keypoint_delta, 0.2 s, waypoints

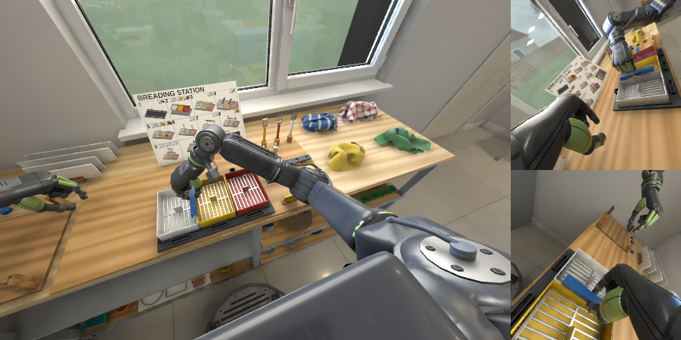R -207 476 308, 0 100 0, -94 0 -34, 5, tips 16 33 124, 16 60 125, 7 45 63, -10 43 56, -22 42 51. L -473 392 235, 15 97 21, -55 26 -80, 9, tips 15 -30 125, 16 -64 125, 6 -43 74, -10 -40 66, -21 -39 60. Base. Camera 1371, 0 75 66, 100 0 0

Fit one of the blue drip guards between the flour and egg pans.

R501502500495499498503499501t501516495i503484494m500500500r500500500l500500500 L500500500497501496502499503t500500499i500500500m500500499r500500499l500500500 B500500500
